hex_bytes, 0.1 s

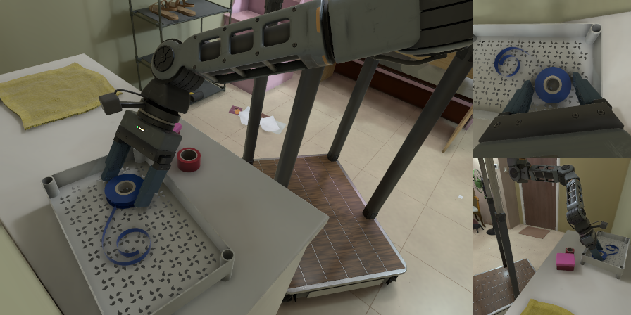R -151 411 366, -36 80 -47, -80 0 61, 79. Camera 456, 7 66 75, 100 -10 0

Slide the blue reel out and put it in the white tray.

81C8057CC80080080029E
